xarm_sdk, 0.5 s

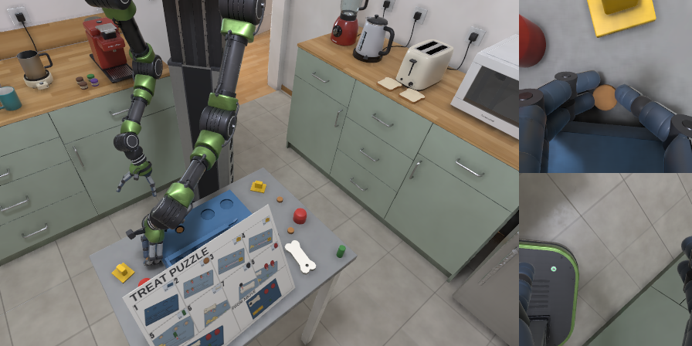R 278 -205 720, 32 -22 -92, 21 -93 29, 126, tips 0 -75 146, 12 74 147, -12 74 147. L 656 33 869, 38 -19 -91, -70 -70 -15, 15, tips 0 17 144, 12 -13 145, -12 -16 146. Base. Camera 1149 434 1826, -70 -9 -71, -16 99 4
right.set_servo_cartesian([277.9, -205.3, 720.3, 162.5, -14.6, 17.4])
right.set_gripper_position(850)
right.move_thumb(0.0, -74.9, 145.6)
right.move_index(11.5, 73.7, 146.7)
right.move_middle(-11.5, 73.7, 146.7)
left.set_servo_cartesian([656.0, 32.9, 869.0, -170.6, -23.4, -48.9])
left.set_gripper_position(99)
left.move_thumb(0.0, 17.0, 144.2)
left.move_index(11.5, -13.3, 145.1)
left.move_middle(-11.5, -16.2, 146.3)
base.move(0.0, 0.0, 0.0)

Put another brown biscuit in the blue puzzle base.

right.set_servo_cartesian([277.9, -205.2, 720.4, 162.5, -14.6, 17.4])
right.move_thumb(0.0, -74.8, 145.6)
right.move_index(11.5, 73.6, 146.8)
right.move_middle(-11.5, 73.6, 146.8)
left.set_servo_cartesian([655.2, 36.2, 885.9, -170.4, -23.2, -47.2])
left.set_gripper_position(0)
left.move_thumb(0.0, 9.5, 141.9)
left.move_index(11.5, -9.5, 143.8)
left.move_middle(-11.5, -9.1, 143.8)
base.move(-0.1, 0.0, 0.0)
